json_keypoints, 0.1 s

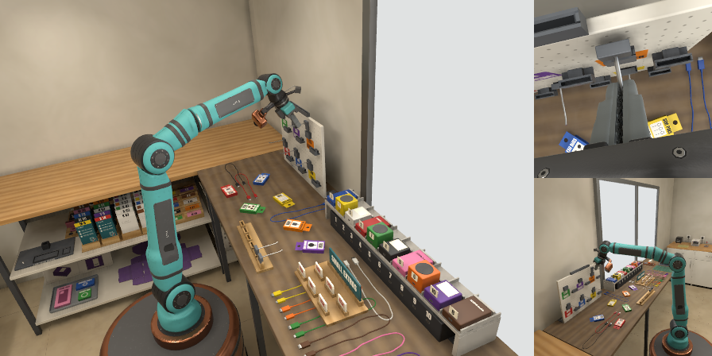R 746 186 1137, 49 -2 -87, -2 -100 1, 3. Camera 97 -1264 1759, 28 83 -48, 92 -37 -11
{"arm": {"points": [687.9, 188.0, 1242.1, 746.6, 197.5, 1137.2, 746.3, 174.5, 1137.5]}}

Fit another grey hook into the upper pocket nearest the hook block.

{"arm": {"points": [691.5, 188.7, 1228.9, 749.3, 195.9, 1123.5, 749.0, 175.8, 1123.9]}}
